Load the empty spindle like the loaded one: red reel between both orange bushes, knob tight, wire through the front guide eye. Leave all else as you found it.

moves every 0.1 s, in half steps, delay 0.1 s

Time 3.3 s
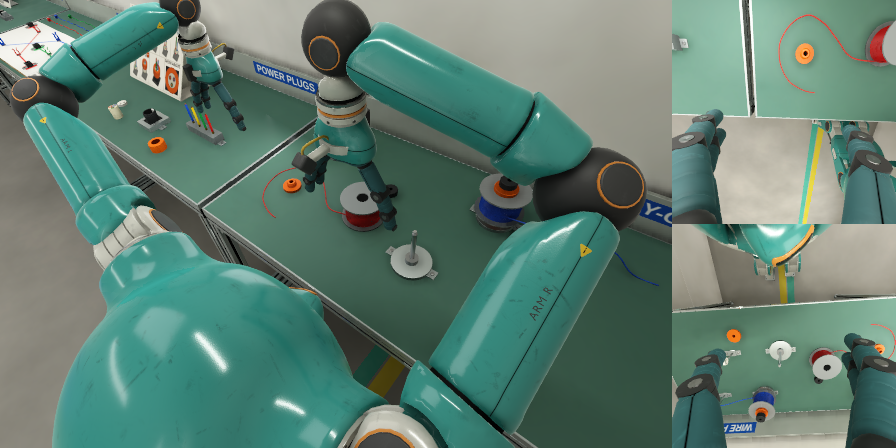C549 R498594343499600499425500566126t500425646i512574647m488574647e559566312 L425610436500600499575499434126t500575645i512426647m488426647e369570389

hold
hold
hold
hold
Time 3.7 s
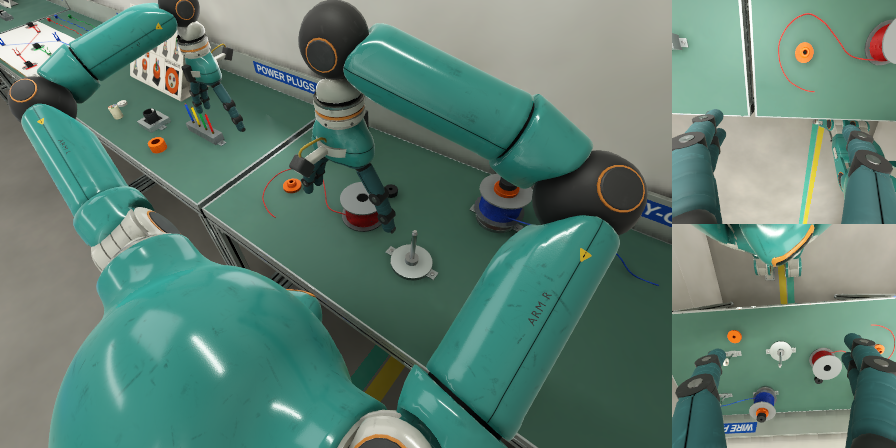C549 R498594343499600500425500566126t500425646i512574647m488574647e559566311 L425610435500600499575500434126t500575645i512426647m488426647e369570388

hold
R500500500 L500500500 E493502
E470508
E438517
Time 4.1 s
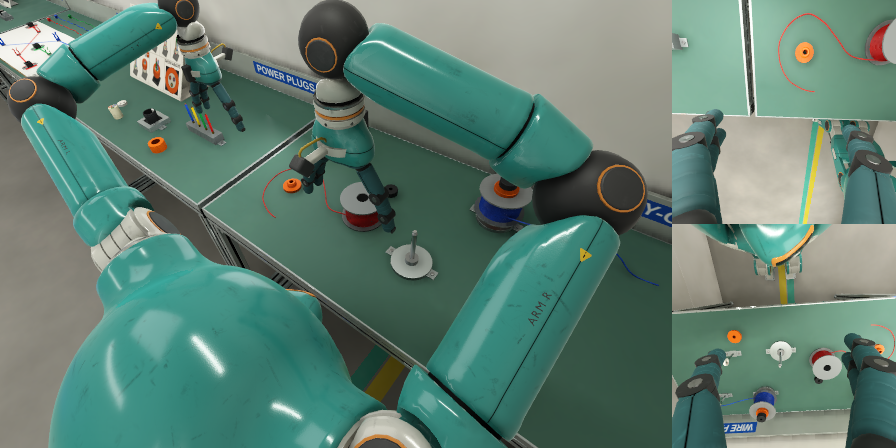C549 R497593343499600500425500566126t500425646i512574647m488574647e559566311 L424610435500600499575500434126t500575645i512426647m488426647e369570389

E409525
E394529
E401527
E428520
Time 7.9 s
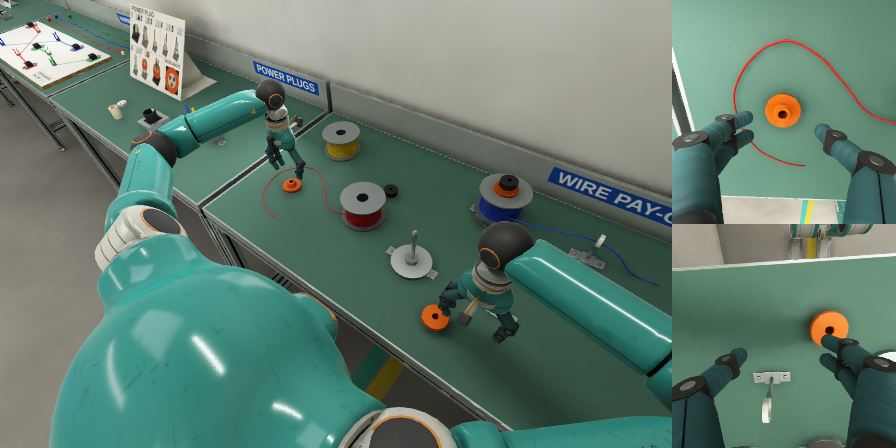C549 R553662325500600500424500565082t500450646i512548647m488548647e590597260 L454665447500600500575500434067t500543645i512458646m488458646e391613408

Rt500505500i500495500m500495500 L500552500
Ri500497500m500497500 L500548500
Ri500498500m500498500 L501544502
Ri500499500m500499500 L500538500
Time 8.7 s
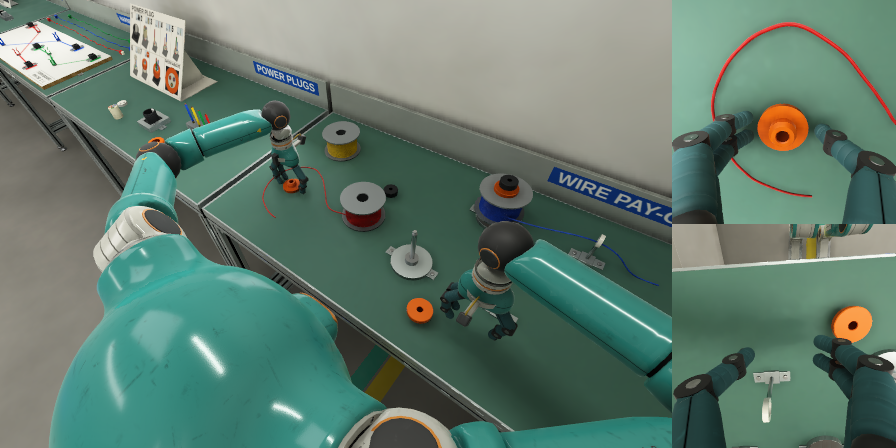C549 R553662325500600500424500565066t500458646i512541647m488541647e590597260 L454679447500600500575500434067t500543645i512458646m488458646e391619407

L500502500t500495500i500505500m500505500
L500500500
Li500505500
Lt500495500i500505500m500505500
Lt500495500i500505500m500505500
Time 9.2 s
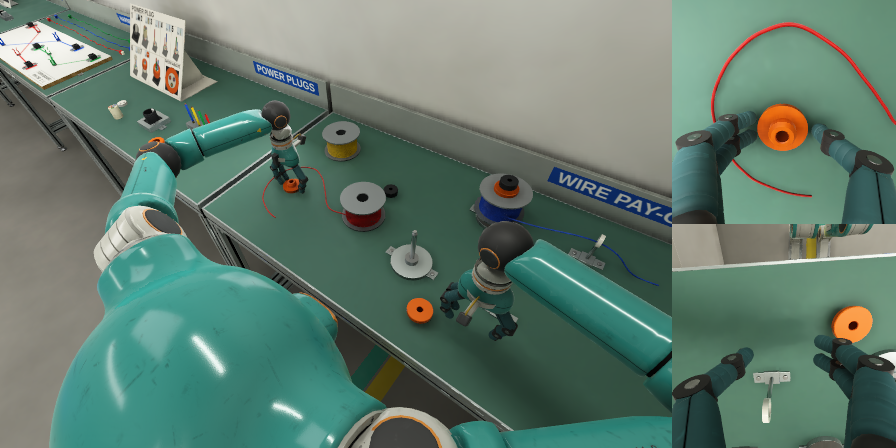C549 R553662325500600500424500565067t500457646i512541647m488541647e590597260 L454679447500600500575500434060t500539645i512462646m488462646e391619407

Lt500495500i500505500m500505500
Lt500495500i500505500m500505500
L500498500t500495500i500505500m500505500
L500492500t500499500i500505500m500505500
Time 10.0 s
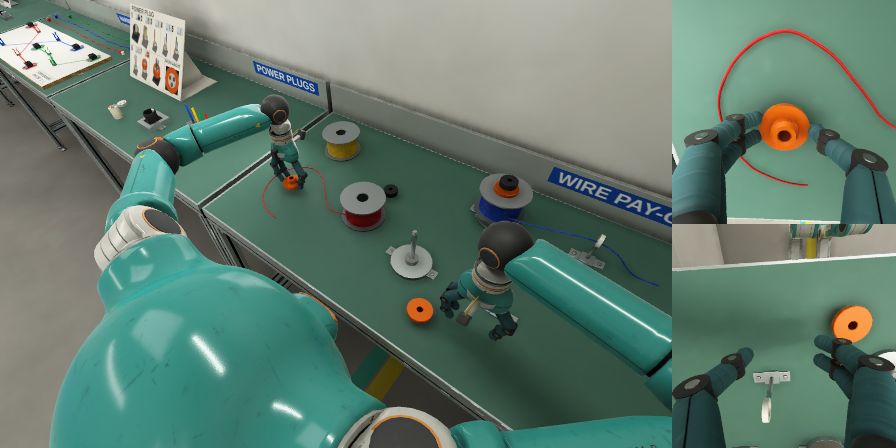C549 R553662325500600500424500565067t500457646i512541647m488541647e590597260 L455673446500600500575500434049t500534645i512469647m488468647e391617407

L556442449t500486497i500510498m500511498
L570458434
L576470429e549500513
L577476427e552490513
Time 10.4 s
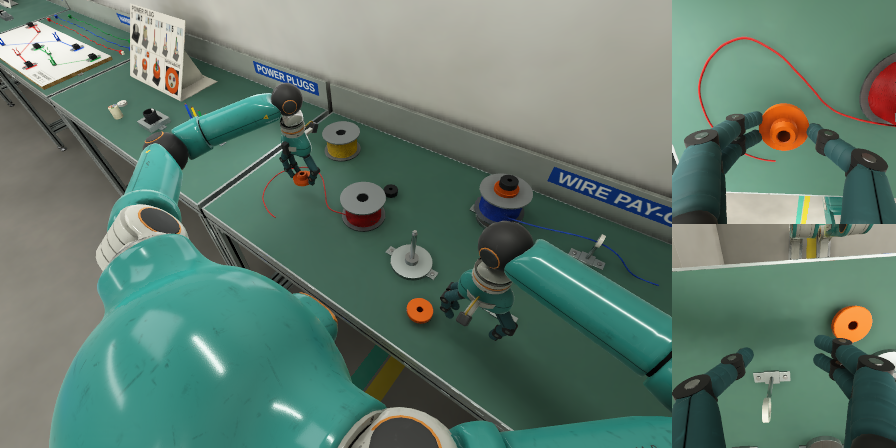C549 R553662325500600500424500565067t500457646i512541647m488541647e590597260 L467662434500600500575500434048t500534645i512469647m488468646e396615409

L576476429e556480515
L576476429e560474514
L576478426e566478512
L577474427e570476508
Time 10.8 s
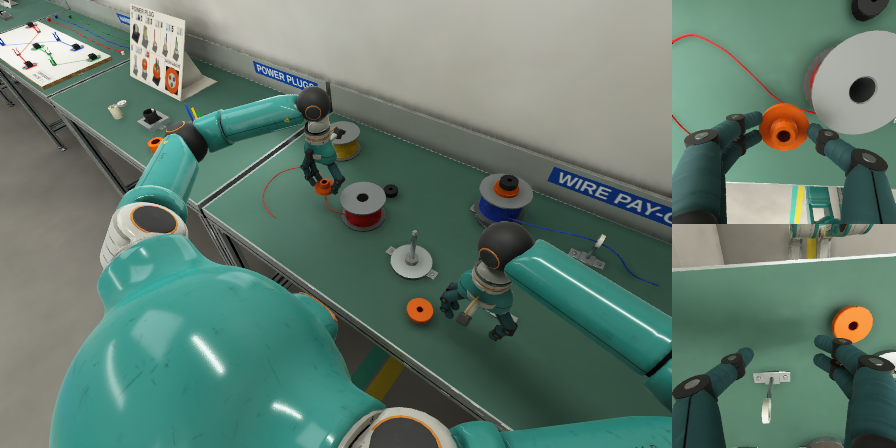C549 R553662325500600500424500566067t500457646i512541647m488541647e590597260 L484657419500600501575501434048t500534645i512469647m488468646e409611413

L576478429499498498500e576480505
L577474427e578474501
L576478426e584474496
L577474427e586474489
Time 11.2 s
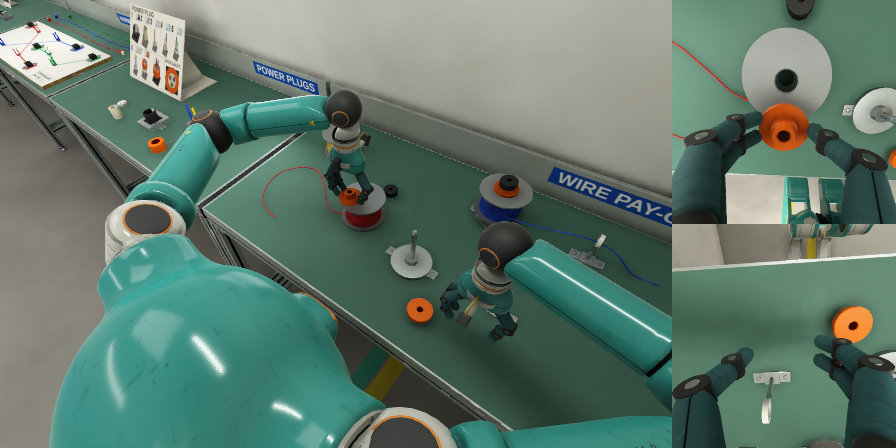C549 R553662325500600500424500565067t500457646i512541647m488541647e590597260 L500651403500600500576500435048t500534645i512469647m488468646e425606414

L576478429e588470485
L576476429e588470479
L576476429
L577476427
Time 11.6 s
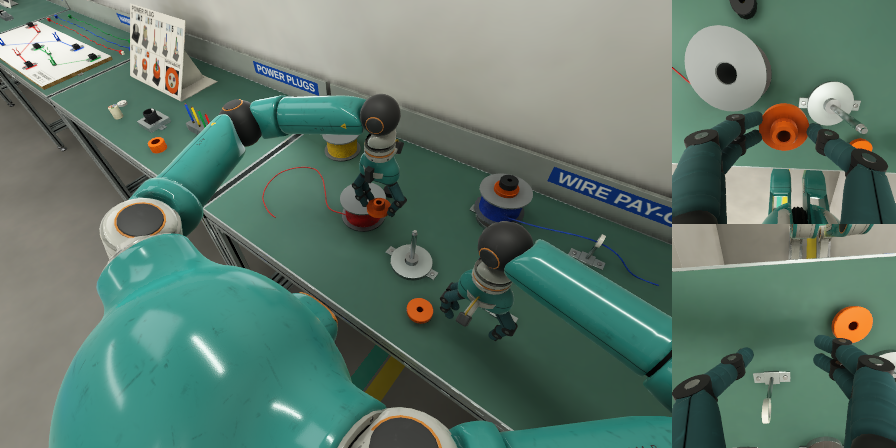C549 R553662325500600500424500565067t500457646i512541647m488541647e590597260 L516646387500600500576500434048t500534645i512469647m488468646e444600411

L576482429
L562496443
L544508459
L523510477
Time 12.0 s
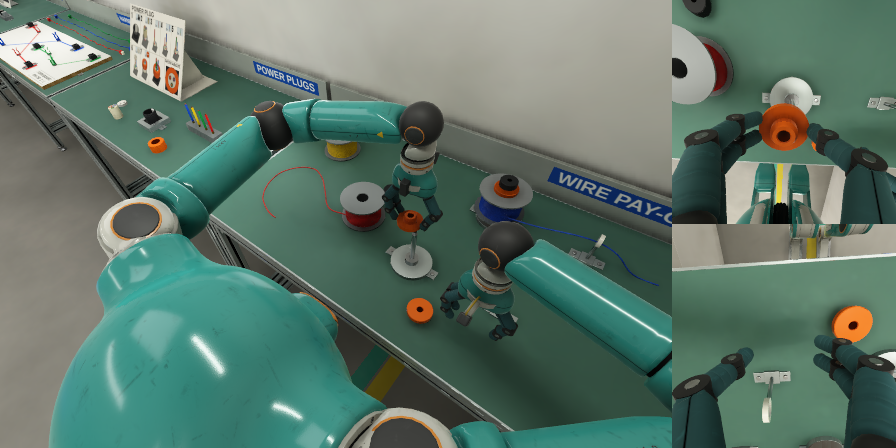C549 R553662325500600500424500565067t500457646i512541647m488541647e590597260 L531644373499600500575500434048t500534645i512469647m488468646e462598403

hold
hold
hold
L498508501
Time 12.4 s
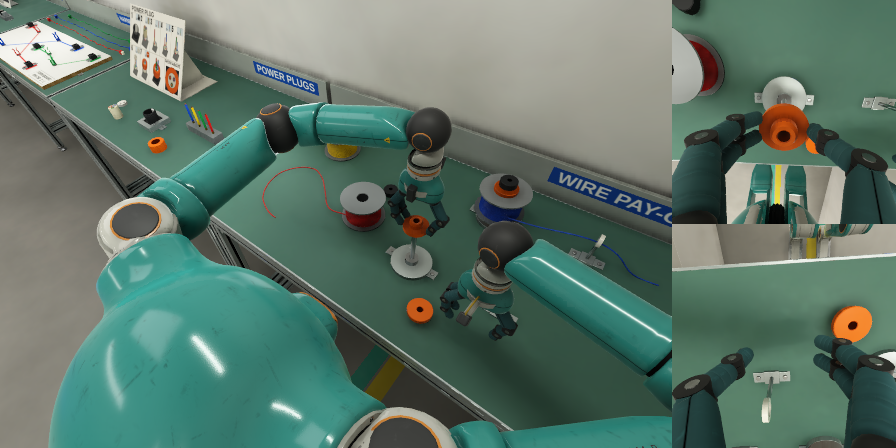C549 R553662325500600500424500565067t500457646i512541647m488541647e590597260 L533645372500600500576500435048t500534645i512469647m488468646e465599401

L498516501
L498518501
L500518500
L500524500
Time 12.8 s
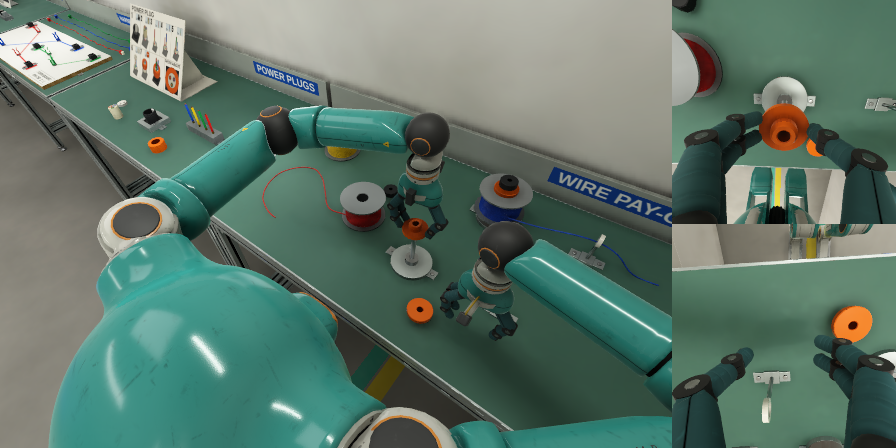C549 R553662325500600500424500565067t500457646i512541647m488541647e590597260 L533648372500600500576500434048t500534645i512469647m488468646e464600401

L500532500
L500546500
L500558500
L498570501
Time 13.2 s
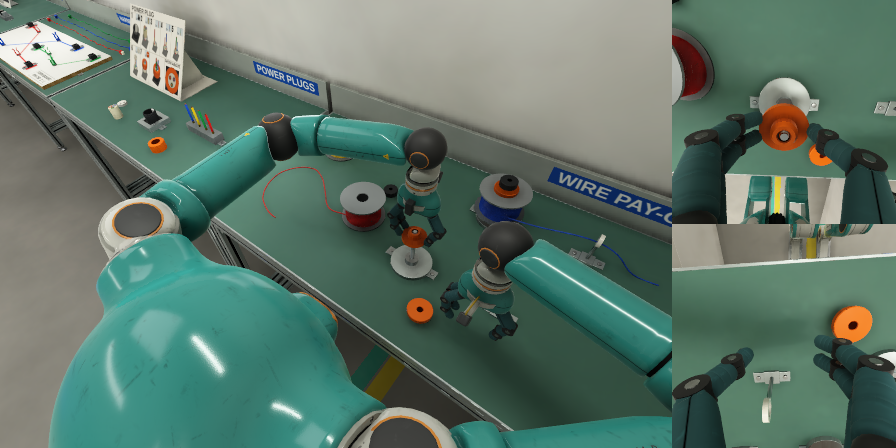C549 R553662325500600500424500565067t500457646i512541647m488541647e590597260 L533656372500600500576500434048t500534645i512469647m488468646e464604401

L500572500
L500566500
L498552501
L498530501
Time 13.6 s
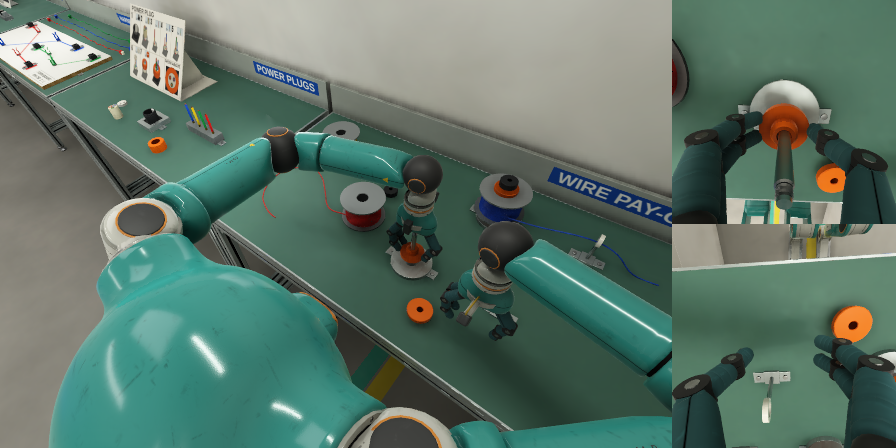C549 R553662325500600500424500565067t500457646i512541647m488541647e590597260 L533670372500600500576500435048t500534645i512469647m488468646e463611400

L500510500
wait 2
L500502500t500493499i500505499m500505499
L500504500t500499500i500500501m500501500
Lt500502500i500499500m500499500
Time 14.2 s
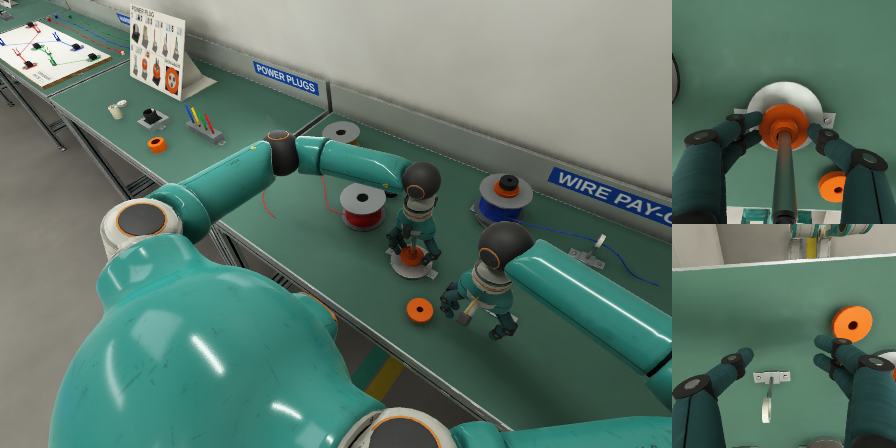C549 R553662325500600500424500565067t500457646i512541647m488541647e590597260 L533673372500600500576500435048t500534645i512469647m488468646e463613400

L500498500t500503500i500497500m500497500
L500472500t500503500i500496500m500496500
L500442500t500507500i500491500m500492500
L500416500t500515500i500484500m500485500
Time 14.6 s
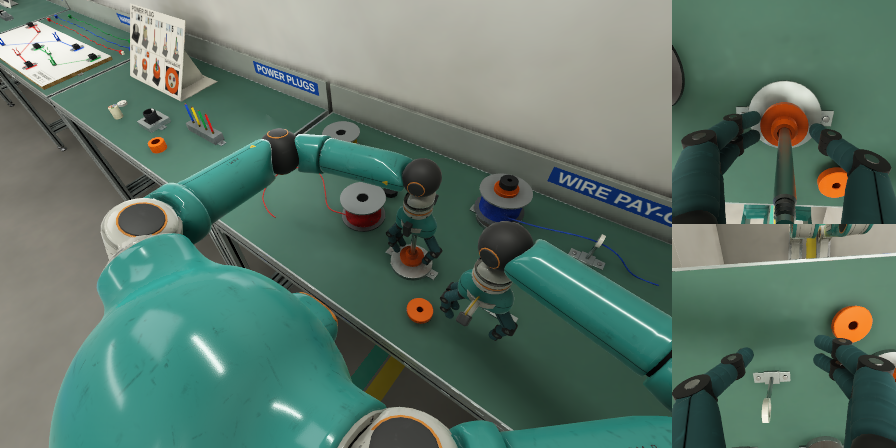C549 R553662325500600500424500565067t500457646i512541647m488541647e590597260 L533669372500600500576500435055t500538645i512466647m488465647e463613400

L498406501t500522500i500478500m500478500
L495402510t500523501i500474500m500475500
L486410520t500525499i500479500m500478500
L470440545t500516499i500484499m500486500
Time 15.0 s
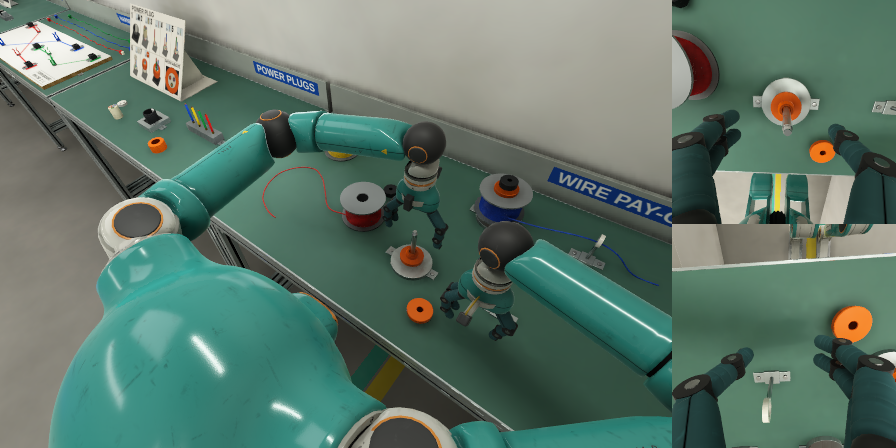C549 R553662325500600500424500565067t500457646i512541647m488541647e590597260 L532649373500600500575500434107t500563646i512439648m488439647e463602401

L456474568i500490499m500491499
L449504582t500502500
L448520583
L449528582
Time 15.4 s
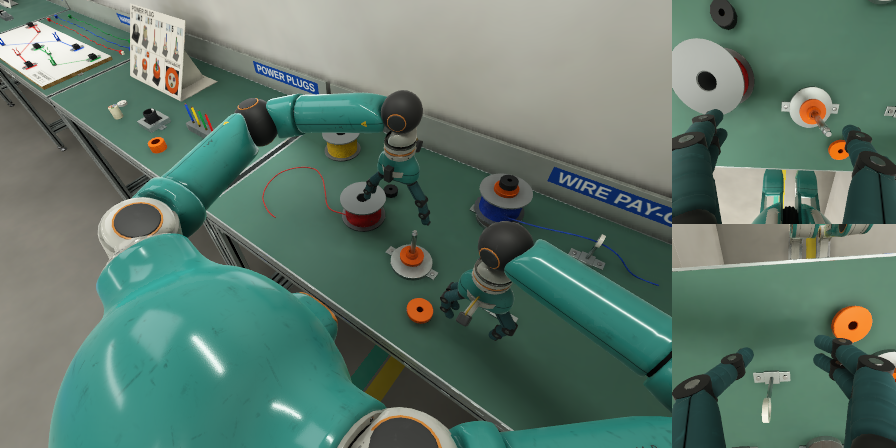C549 R553662325500600500424500565067t500457646i512541647m488541647e590597259 L522645388500600500576500434126t500575645i512426646m488427646e453598407

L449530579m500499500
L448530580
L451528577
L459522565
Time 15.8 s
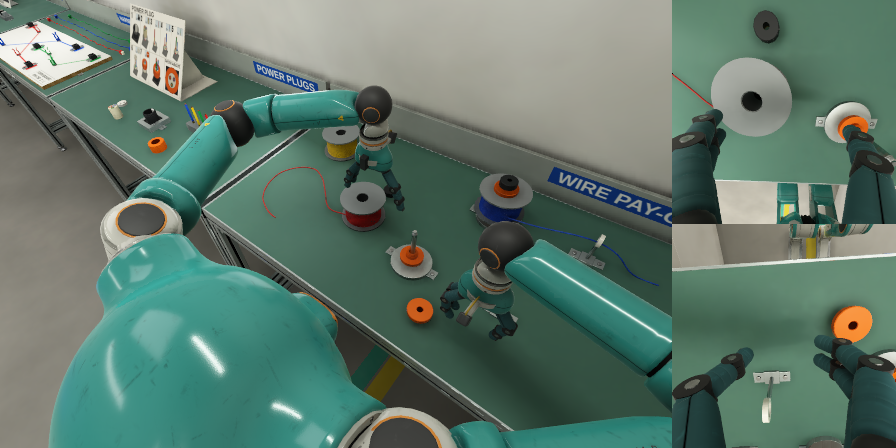C549 R553662325500600500424500565067t500457646i512541647m488541647e590597259 L511651405500600500576500434126t500575645i512425647m488426646e439601412

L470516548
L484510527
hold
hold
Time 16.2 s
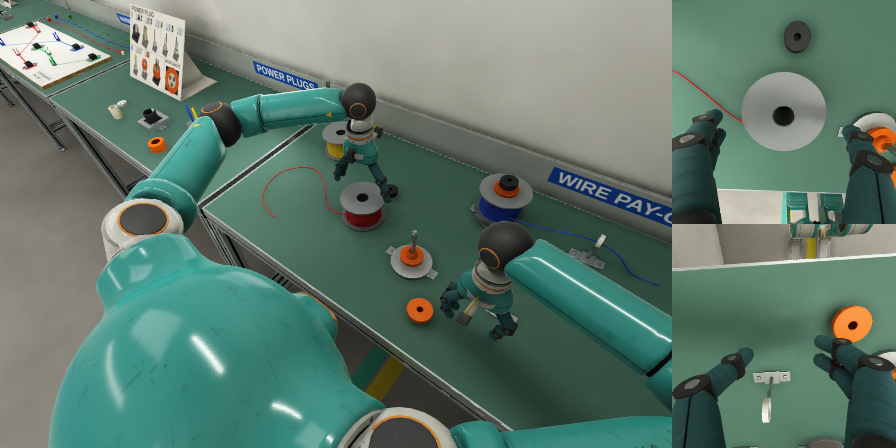C549 R553662325500600500424500565067t500457646i512541647m488541647e590597259 L506654414500600500576500434126t500575645i512425647m488426646e431602413

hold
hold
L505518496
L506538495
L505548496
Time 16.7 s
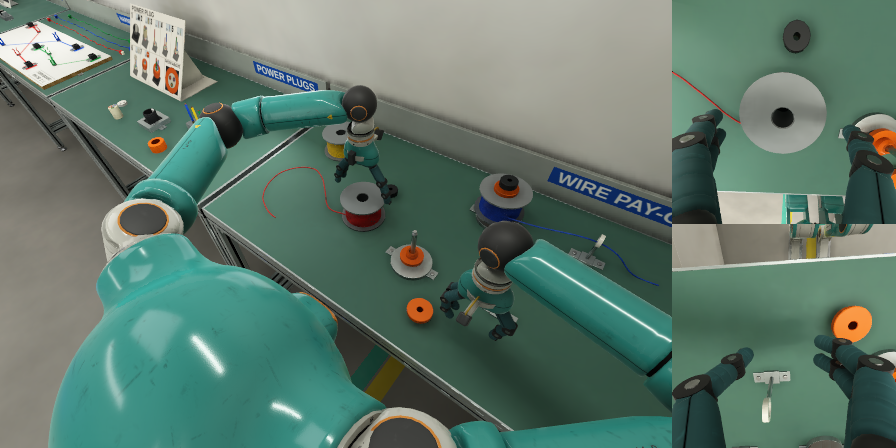C549 R553662325500600500424500565067t500457646i512541647m488541647e590597260 L507657413500600500576500434126t500575645i512425647m488426646e431603413

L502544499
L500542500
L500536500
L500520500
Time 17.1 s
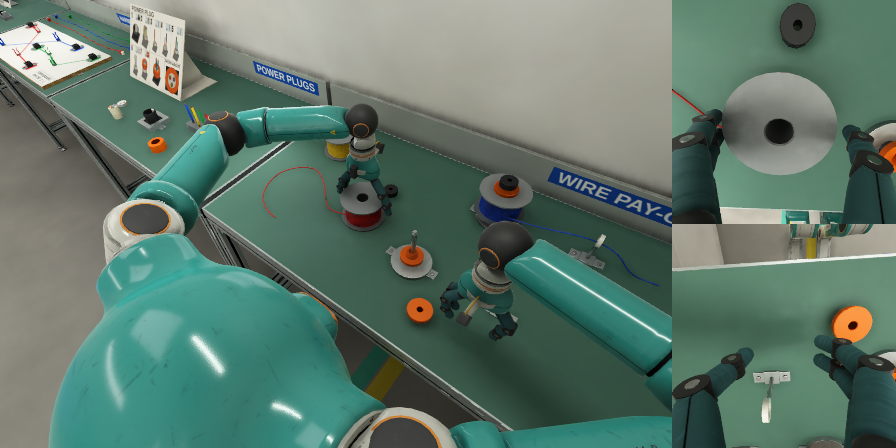C549 R553662325500600500424500565067t500457646i512541647m488541647e590597260 L507666413500600500576500435126t500575645i512425647m488426646e432607413

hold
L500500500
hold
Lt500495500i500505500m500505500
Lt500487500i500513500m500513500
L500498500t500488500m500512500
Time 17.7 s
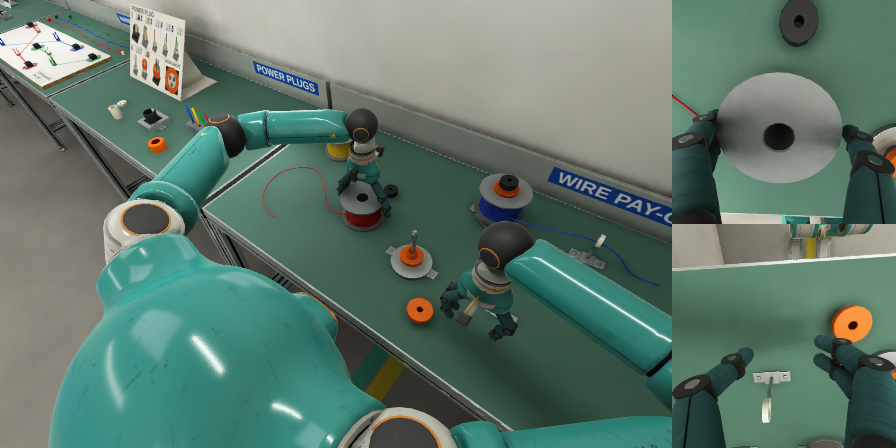C549 R553662325500600500424500565067t500457646i512541647m488541647e590597260 L507668413500600500576500435125t500572646i512429647m488430647e432609413

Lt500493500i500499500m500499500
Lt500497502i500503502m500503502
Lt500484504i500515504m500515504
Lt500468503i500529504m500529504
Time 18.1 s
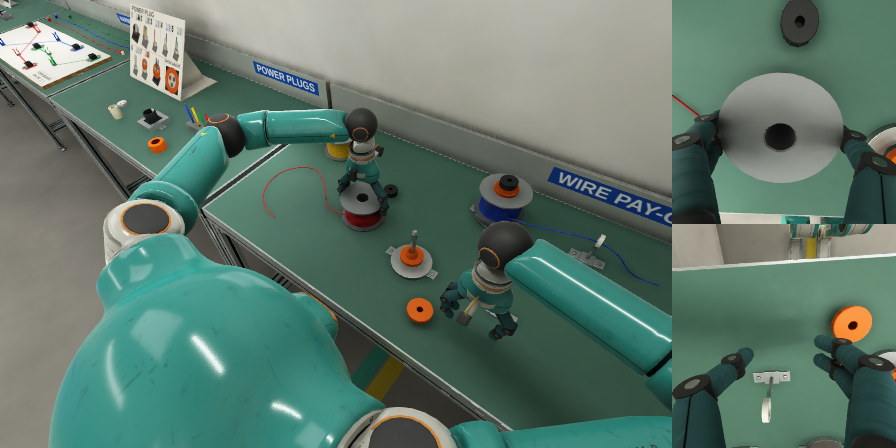C549 R553662325500600500424500565067t500457646i512541647m488541647e590597260 L507668413500600500576500435111t500562647i512433647m488434647e432609413

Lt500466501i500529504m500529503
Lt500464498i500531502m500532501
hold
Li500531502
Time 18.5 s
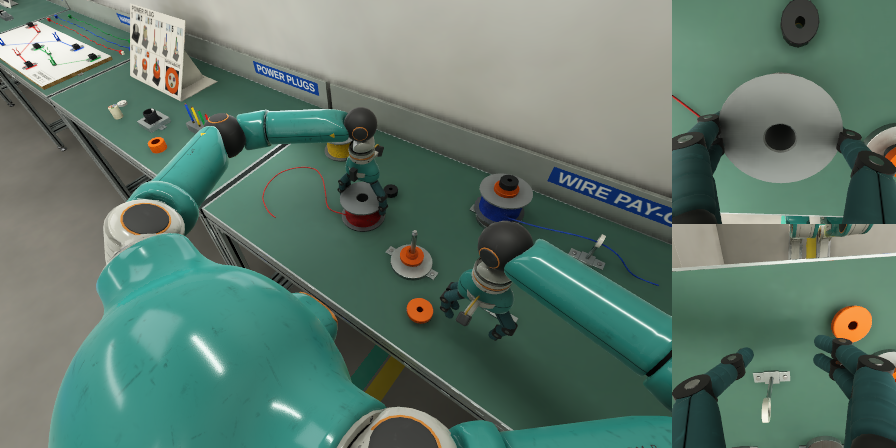C549 R553662325500600500424500565067t500457646i512541647m488541647e590597260 L507668413501600500576499435105t500559647i512437647m488437647e431609413

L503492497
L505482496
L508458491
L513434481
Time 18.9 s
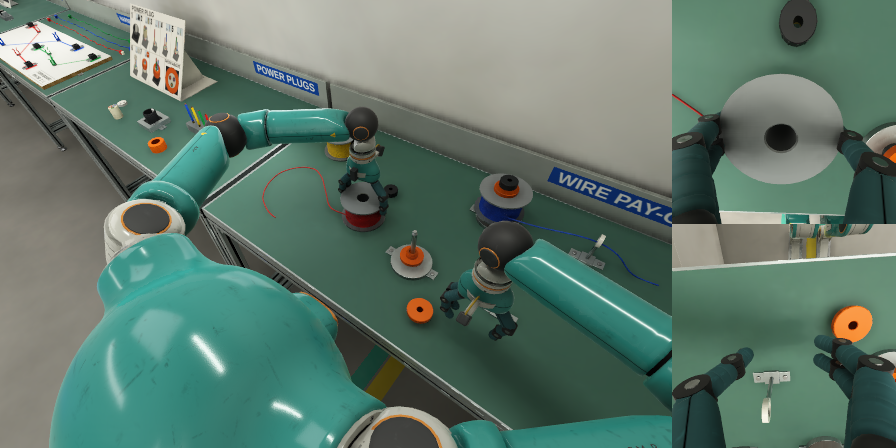C549 R553662326500600500424500565067t500457646i512541647m488541647e590597260 L507667413500600500576500435105t500560647i512438647m488438647e432608413

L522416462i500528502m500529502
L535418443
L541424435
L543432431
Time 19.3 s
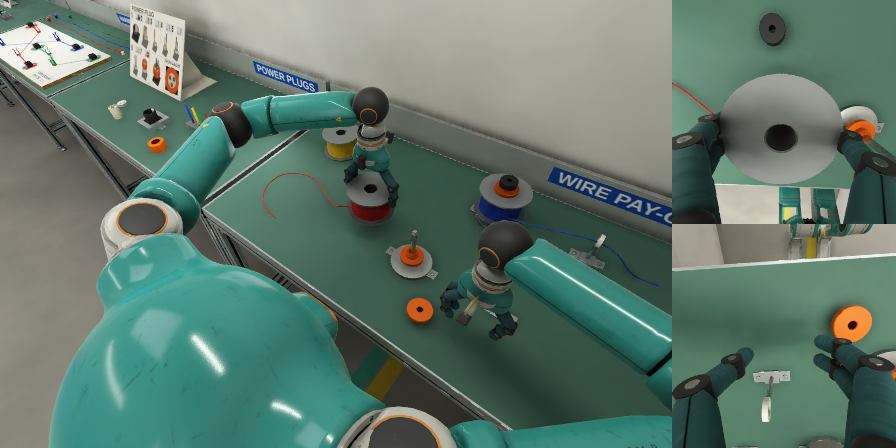C549 R553661325500600500424500565067t500457646i512541647m488541647e590597260 L513651404500600500576500434105t500560647i512438647m488438647e437602412

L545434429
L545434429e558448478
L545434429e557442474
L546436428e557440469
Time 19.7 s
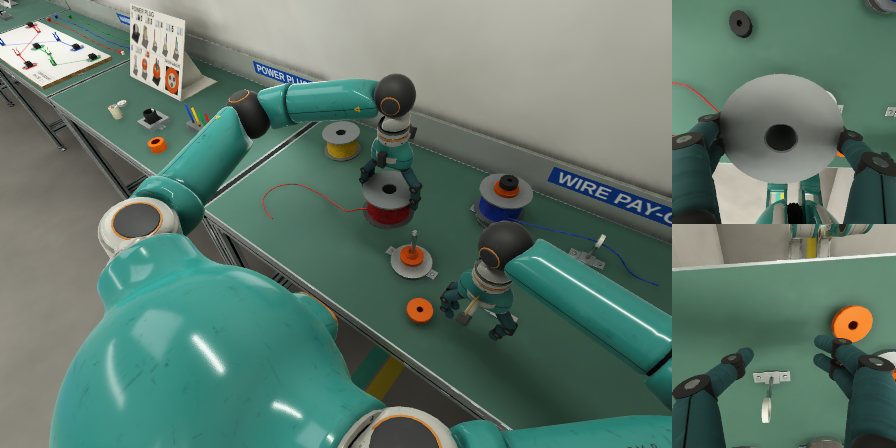C549 R553662325500600500424500565067t500457646i512541647m488541647e590597260 L522637389500600500575500434105t500560647i512438647m488438647e449594408

L546450425e556446464
L545468429e554464464
L530502450e536494477
L516528473e521516490
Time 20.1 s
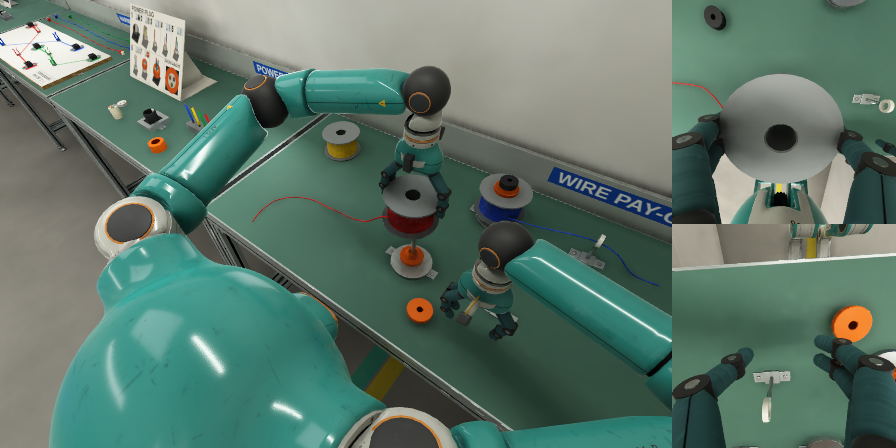C549 R553662325500600500424500565067t500457646i512541647m488541647e590597260 L532629373500600500575500434105t500560646i512438647m488438647e462584401

L505526493e503516500
L500508500e498504501
Le500498500
hold
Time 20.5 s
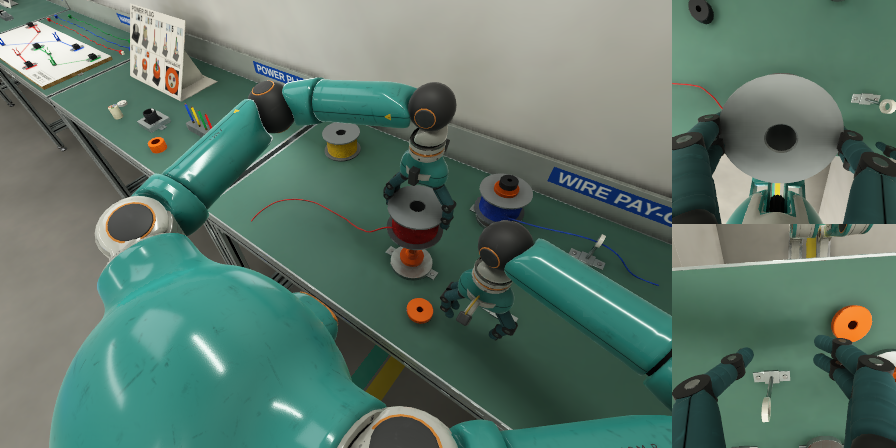C549 R553662326500600500424500565067t500457646i512541647m488541647e590597260 L533634371500600500576500434105t500560646i512438647m488438647e464586400

hold
hold
hold
hold
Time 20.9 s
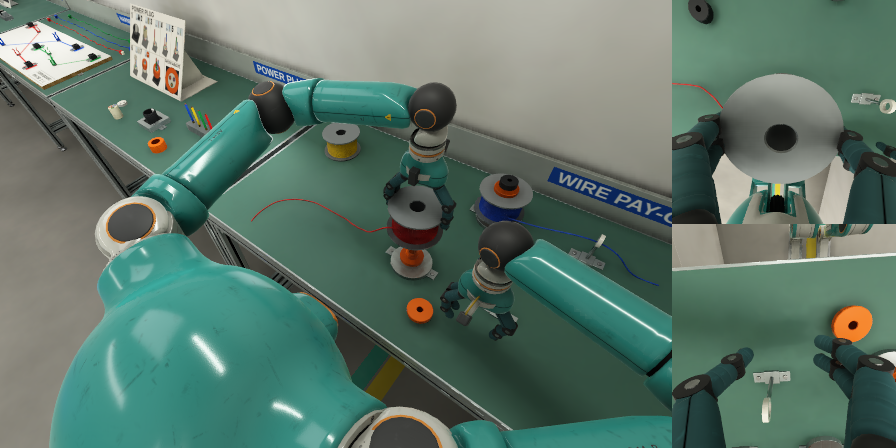C549 R553662325500600500424500565067t500457646i512541647m488541647e590597260 L533634371500600500575500434105t500560646i512438647m488438647e464587400

hold
hold
R484484509 L501502502499500498500
R466464519 L501510502497500500500
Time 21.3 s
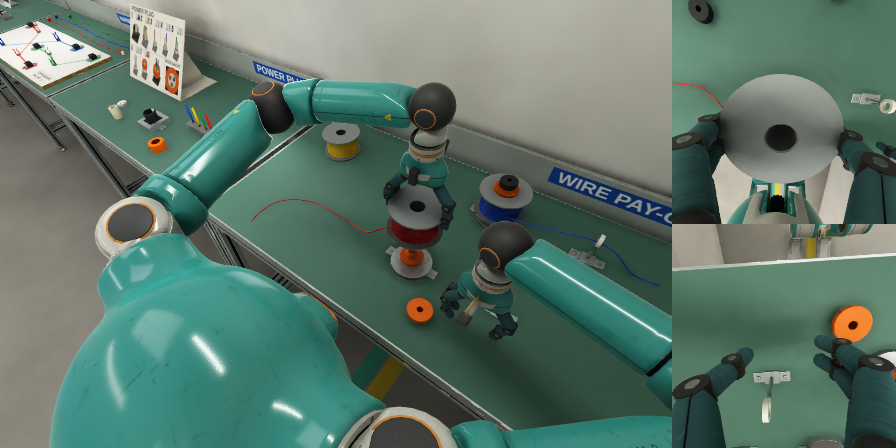C549 R553661325500600500425500566067t500457646i512541647m488541647e590597260 L533634371500600500575500434105t500560646i512438647m488438647e464587400

R453450528 L501514502497500500500
R447446530 L500514500
R453452525 L499518498
R466464519 L499526498
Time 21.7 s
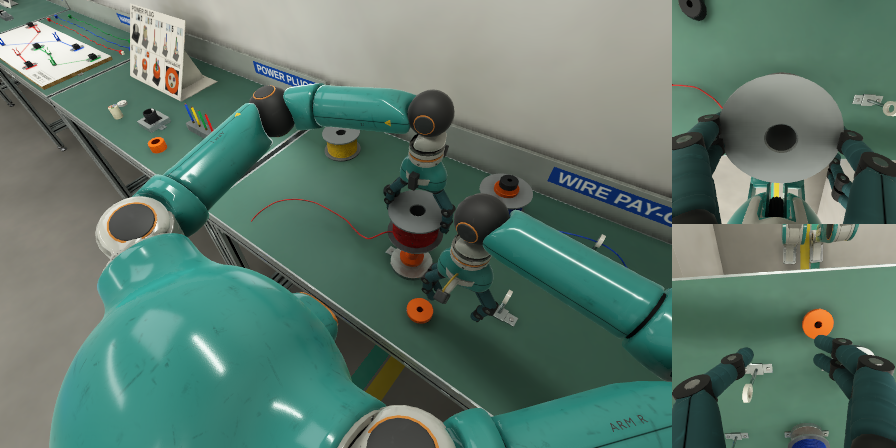C549 R543651331500600500424500565067t500457646i512541647m488541647e589594269 L533639372500600498575499434105t500560646i512438647m488438647e464589401

R482482510 L502536499
L500546500
L500556500
L500560500
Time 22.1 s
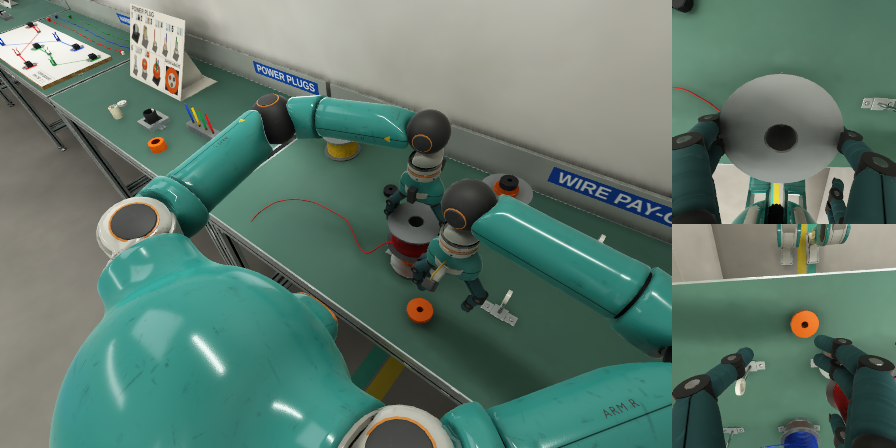C549 R539647333500600500424500565067t500457646i512541647m488541647e587593275 L533648372500600498576499434105t500560646i512438647m488438647e464594401

L500552500
L499540498
L499520498
hold
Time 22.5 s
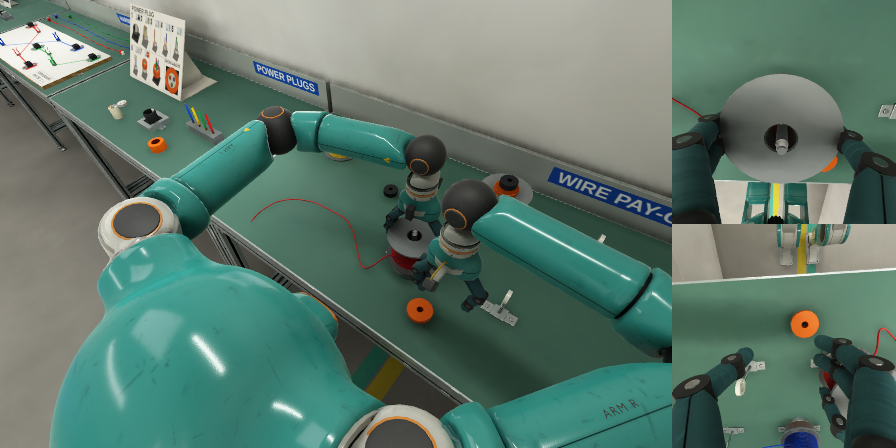C549 R539647333500600500424500565067t500457646i512541647m488541647e587593275 L533659372500600498575498434105t500560646i512438647m488438647e464600401

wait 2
L500502500t500482501i500514502m500515502
L500500500t500499500i500500501m500500501
Lt500501500i500499500m500499500
L500496500500498500500t500502501i500498501m500498501
L500478503500488500500t500502501i500498501m500498501
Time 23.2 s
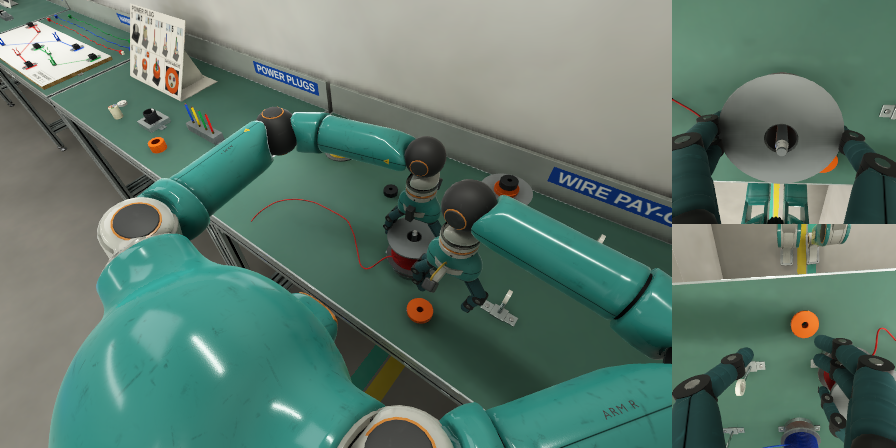C549 R539648333500600500424500565067t500457646i512541647m488541647e587593275 L533659372500600498576499434110t500563646i512435647m488436647e464601401

L500458506500476500500t500508500i500493500m500493500
L498452513500468500500t500511499i500492499m500491499
L496460520500464500500i500495499m500494499
L497472530500464500500
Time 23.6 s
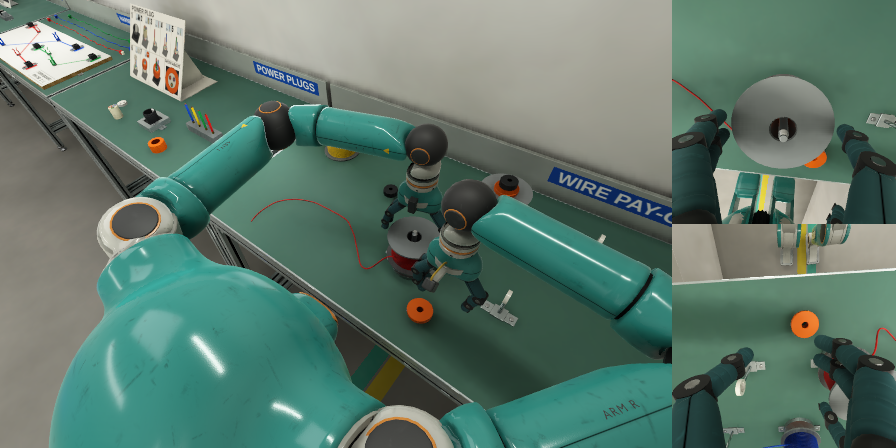C549 R539647333500600500424500565067t500457646i512541647m488541647e587593275 L533652373500600499585499447126t500571646i512428647m488428647e463597402

L497482537500466500500
L496492544500466500500
L494502551500464500500t500499500
L492512558500464500500
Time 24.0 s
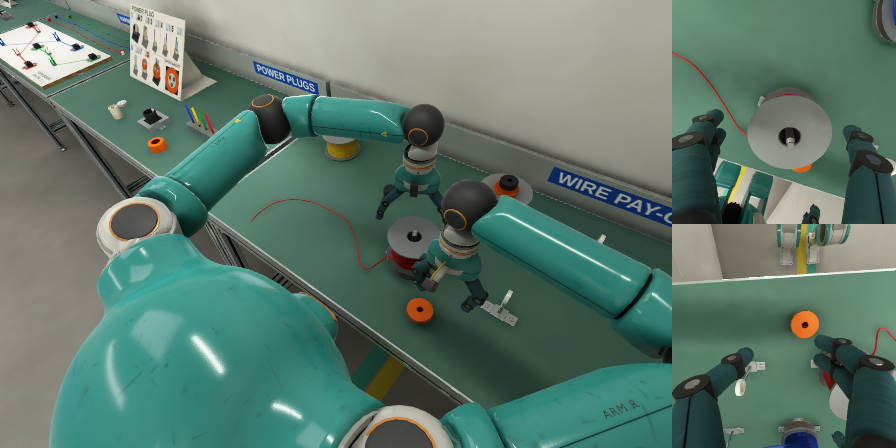C549 R539648333500600500424500565067t500457646i512541647m488541647e587593275 L532648380501600499596499470126t500576645i512426647m488426646e460595403

L493518562500466500500
L493520565500466500500
L493520565501466502500
L493520565503466500500
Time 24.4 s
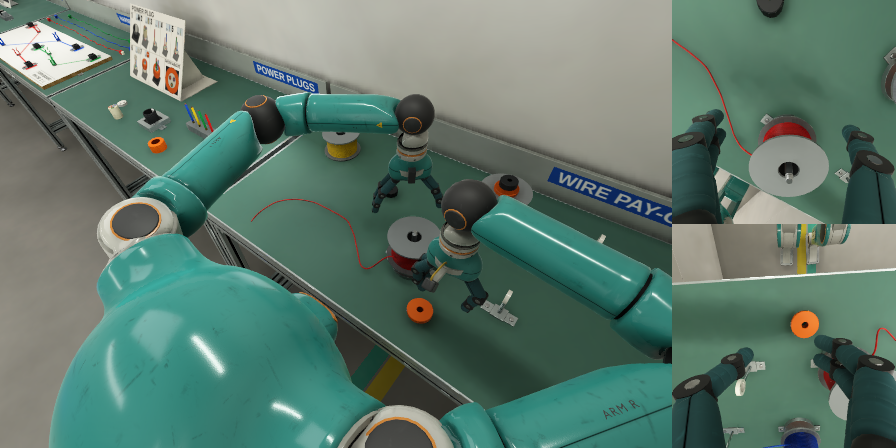C549 R539648333500600500424500565067t500457646i512541647m488541647e587593275 L531652394501600498600499497126t500575645i512426647m488426646e456596406

L493520565502464499500
L491520563500464500500
R498502501 L491522563500466500500
R491516508 L493520565503466500500
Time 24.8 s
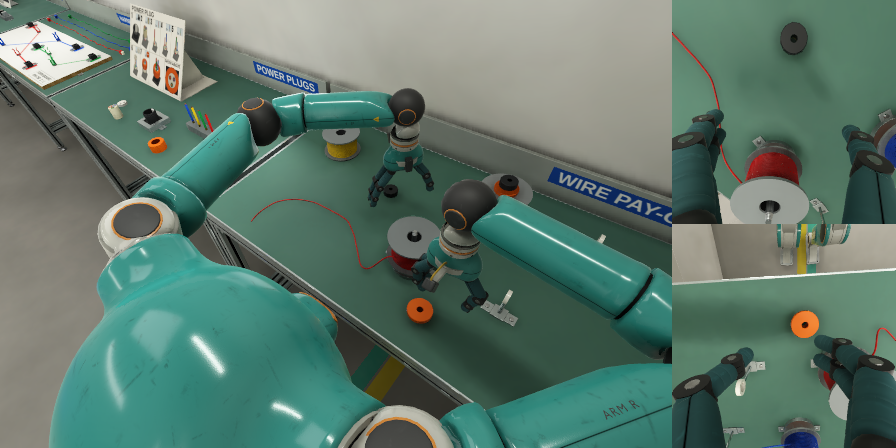C549 R539647333500600500424500565067t500457646i512541647m488541647e587593275 L529656407500600499597500523126t500575645i512426647m488426646e454598407

R482532516 L493520565503466500500
R474546522 L494520563500466500500
R470552526 L493520562500466500500
R474546522 L492518558502468499500
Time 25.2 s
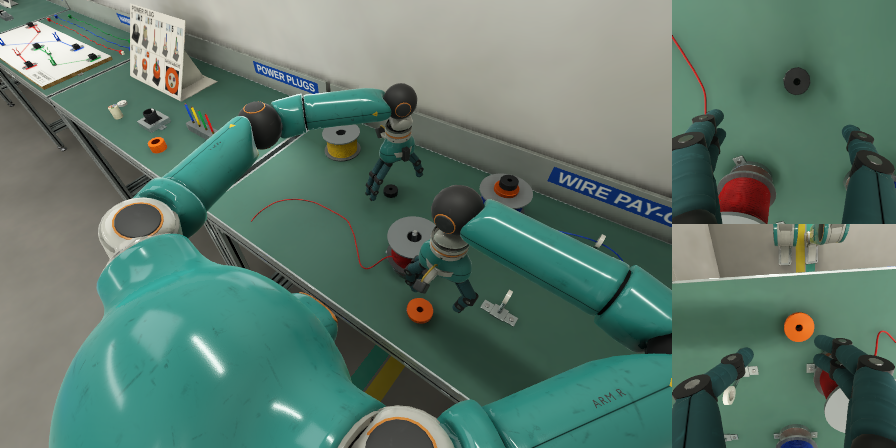C549 R536654336500600500424500565067t500457646i512541647m488541647e586597280 L528661421500600499588500547126t500575645i512426647m488426646e454600406

R482532516 L494514548502474499500
R491516508 L497508527500484500500
L499502508
hold
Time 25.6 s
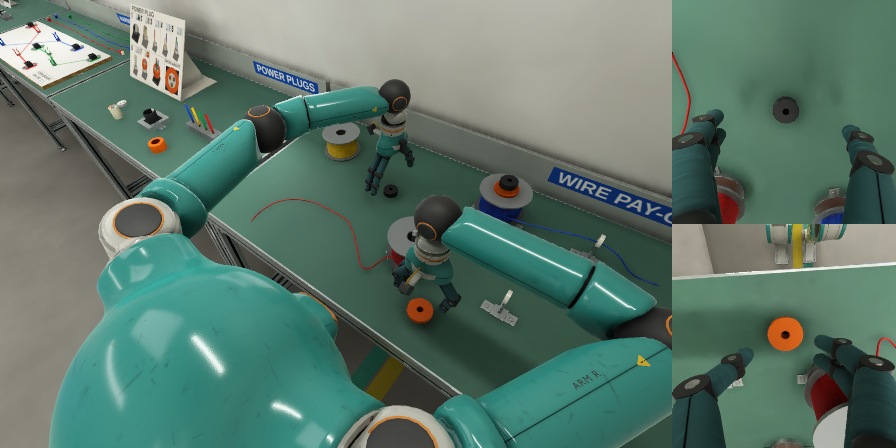C549 R532661340500600500424500565067t500457646i512541647m488541647e584602285 L526664431500600499578500563126t500575645i512426647m488426646e456602406

R500500500
R500504500 Lt500495500i500504500m500505500
R499520498 Li500505500
R499536498e500514500 Lt500495500i500505500m500505500
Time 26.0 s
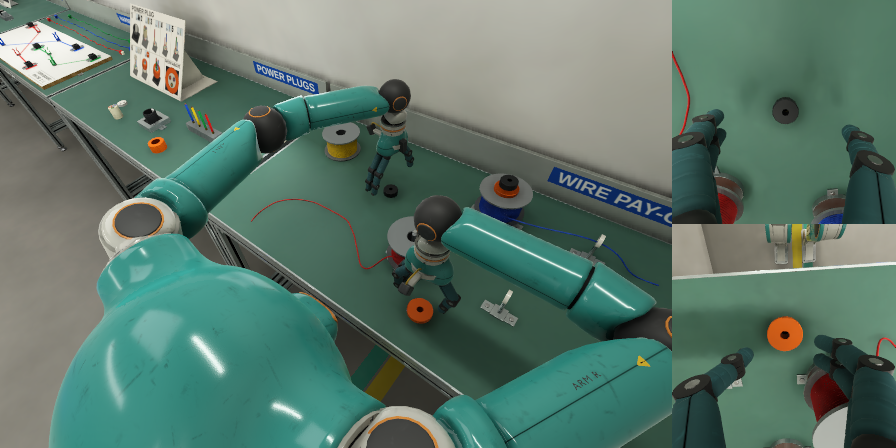C549 R532661340500600500424500566067t500457646i512541647m488541647e584602285 L526664431500600499578500563126t500573645i512428647m488427647e456602405

R499546498 Lt500497500i500502500m500502500
R500544500 Lt500491503i500506502m500507502
R499540498 Lt500499500i500502500m500502500
R499534498 Lt500492502i500507502m500507502
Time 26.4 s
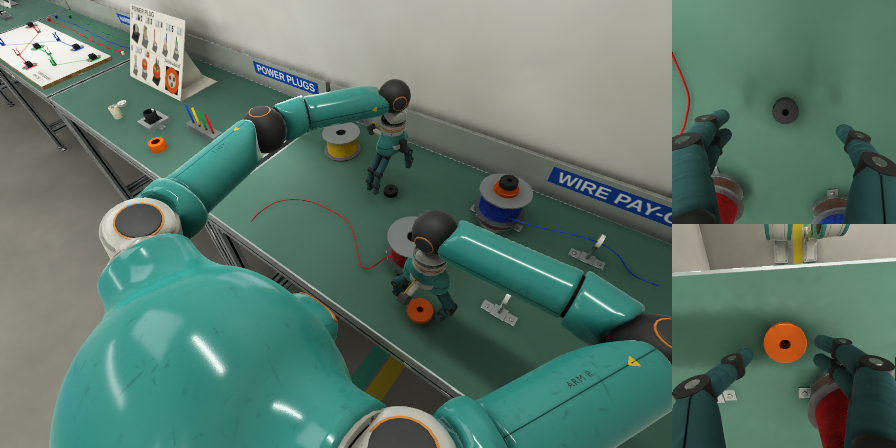C549 R532670339500600500424500566067t500457646i512541647m488541647e584606285 L526664431500600500578500563116t500566646i512433647m488433647e456602406

R500520500 Lt500480502i500517502m500517502
Lt500498500i500502500m500502500
Lt500509497i500493498m500493498
hold
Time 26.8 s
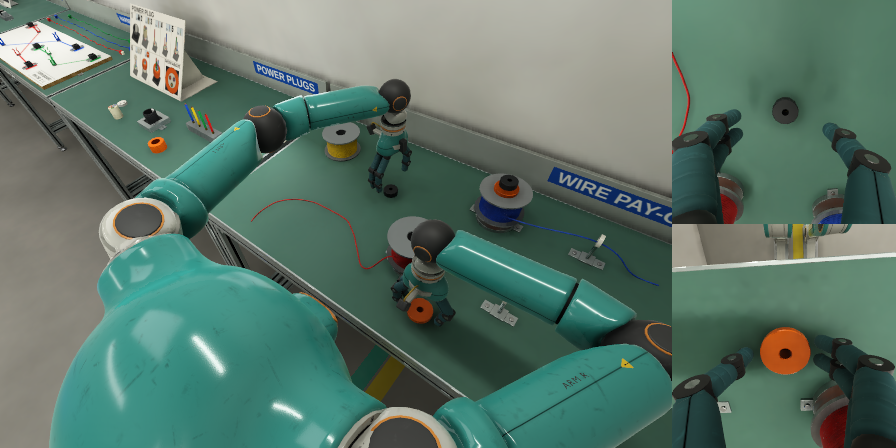C549 R531675339500600500424500566067t500457646i512541647m488541647e584609285 L526664431500600500578500563091t500553649i512445649m488445649e456602406

Rt500504500i500496500m500496500 Lt500501498i500500498m500500498
R500498500t500505500i500495500m500495500 Lt500488499i500509499m500509499
Rt500505500i500495500m500495500 Lt500484500i500511500m500511500
Rt500505500i500495500m500495500 Lt500489500i500511500m500512500
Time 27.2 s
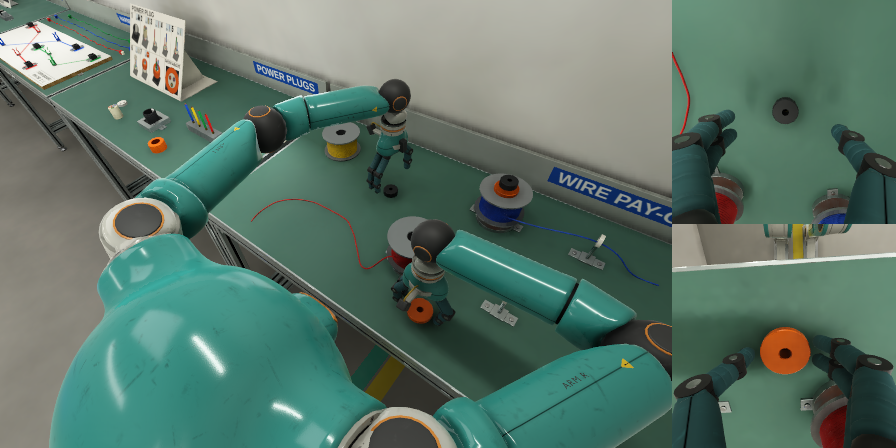C549 R531675339500600500424500566062t500460646i512538647m488538647e584609285 L526664431500600500578500563102t500560646i512441647m488441647e456602406

Rt500505500i500495500m500495500 Lt500496500i500512500m500512500
Rt500505500i500495500m500495500 Lt500498500i500511500m500511500
Rt500505500i500495500m500495500 Lt500497500i500512500m500512500
Rt500501500i500499500m500499500 Lt500494500i500511500m500511500
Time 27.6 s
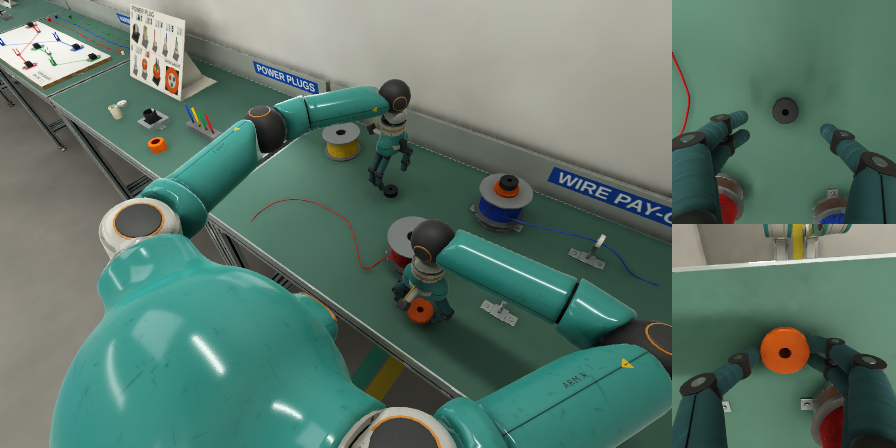C549 R531674339500600500424500566051t500465646i512533647m488533647e584609285 L526664431500600500578500563077t500549646i512455647m488455647e456602406

R500498500t500506499i500496499m500496499 Lt500492500i500505500m500505500
R500492500t500511497i500492498m500492498 Lt500491500i500505500m500504500
R500484500t500515497i500490498m500490498 Lt500495500i500501500m500501500
R500462500t500514497 Li500505499m500505499
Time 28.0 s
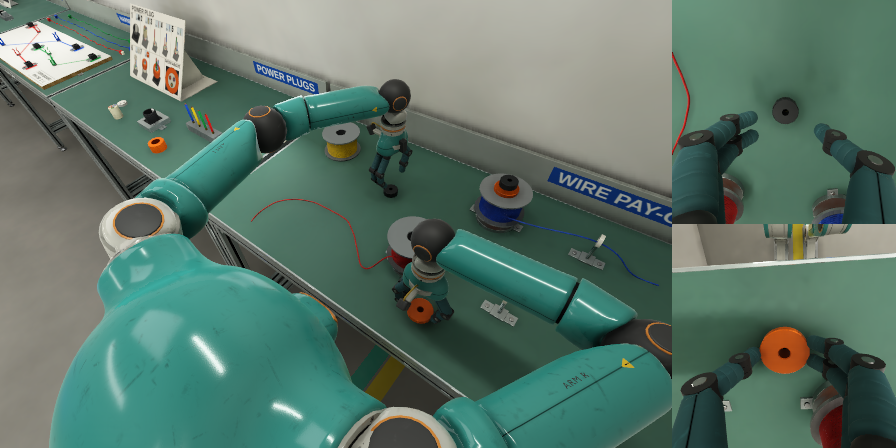C549 R531674339500600500424500566049t500466645i512532647m488532646e584609285 L526664431500600500578500563060t500541646i512464647m488464647e456602406

R498440501t500514497i500489498m500489498 Lt500497500i500501500m500501500
R499420508 Lt500496500i500503500m500502500
R501412520 Lt500491498i500506499m500506499
R501416541 Lt500498500i500501500m500501500
